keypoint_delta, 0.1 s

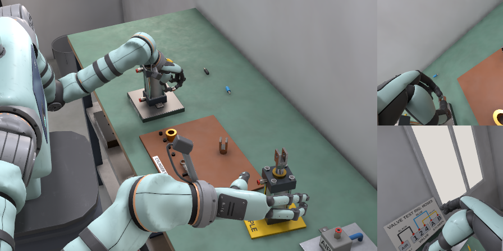R 113 575 565, 56 39 73, 80 -4 -59, 81, tips 13 -10 103, 18 89 104, 3 90 105. L -70 918 1330, 0 100 0, -80 0 -60, 4, tips 15 -27 90, 15 -48 91, 6 -37 53. Base. Camera 1066, -2 62 78, 100 3 0

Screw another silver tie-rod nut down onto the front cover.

R500500500500500500500500500 L491488528505500501494500501t500494497i501506497m500500500
